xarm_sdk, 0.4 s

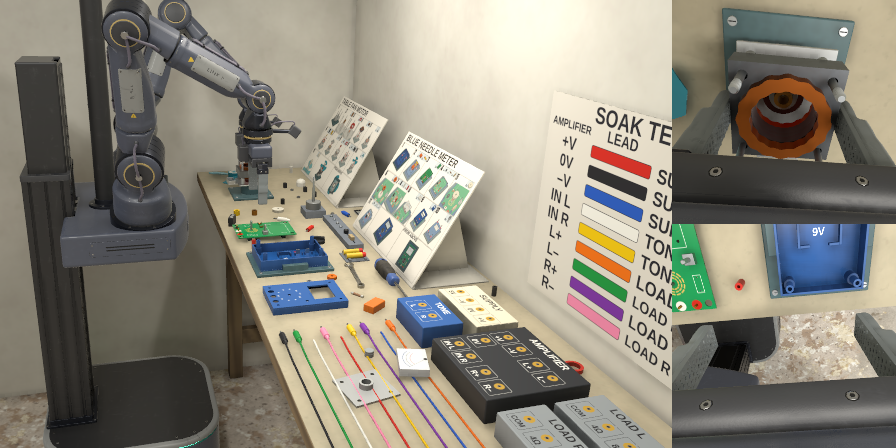R 321 -299 168, 0 0 -100, 0 -100 0, 110. L 396 216 83, 0 0 -100, 1 -100 0, 78. Base. Camera 34 -1836 646, 28 90 -34, 96 -29 3
right.set_servo_cartesian([321.4, -299.5, 168.3, -180.0, 0.1, -0.1])
right.set_gripper_position(850)
left.set_servo_cartesian([395.8, 216.1, 82.5, -180.0, 0.0, 0.5])
left.set_gripper_position(601)
base.move(0.0, 0.0, 0.0)

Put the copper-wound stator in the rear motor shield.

right.set_servo_cartesian([321.1, -299.6, 168.4, -180.0, 0.1, -0.1])
left.set_servo_cartesian([395.5, 216.3, 77.6, -180.0, 0.0, 0.5])
left.set_gripper_position(717)
base.move(0.1, 0.0, 0.0)
